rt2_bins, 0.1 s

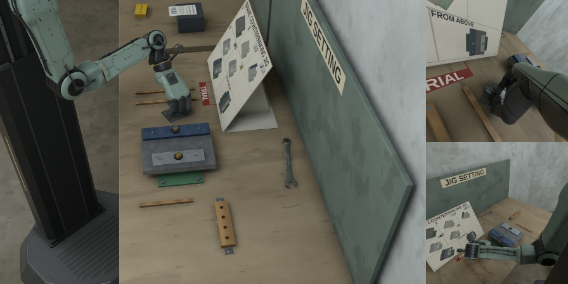R 215 369 0, 3 -1 -100, 97 -22 3, 0, tips 22 44 129, 25 66 131, 8 52 79, -13 49 71. Base. Camera 1279 -557 1223, -50 51 -70, 72 70 0

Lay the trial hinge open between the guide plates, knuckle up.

0 128 128 133 128 128 128 254 128 129 128 128 128 128 128 129 127 128 128 127 128 128 128
